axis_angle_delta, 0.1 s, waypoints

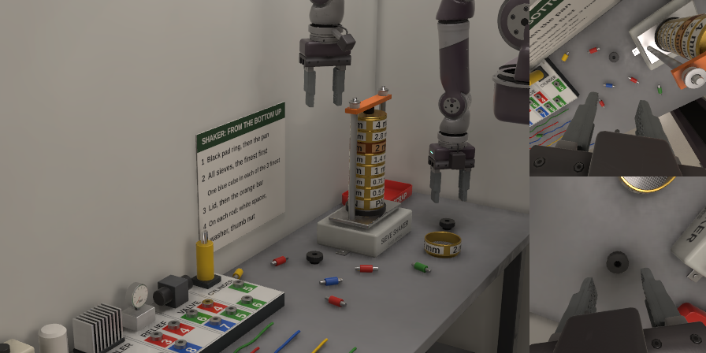R 315 -140 83, 0 0 -100, 75 66 0, 56. L 480 174 356, 1 0 -100, -70 -72 -1, 48. Base. Camera -358 1722 776, 51 -80 -32, -85 -53 -1

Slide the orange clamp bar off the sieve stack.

right position: 0.0 0.0 0.0; rotation: 0.38 -0.91 0.16 0.1
left position: -0.3 -2.4 1.6; rotation: 0.03 0.02 -1.00 10.3
base: 0.0 0.0 0.0
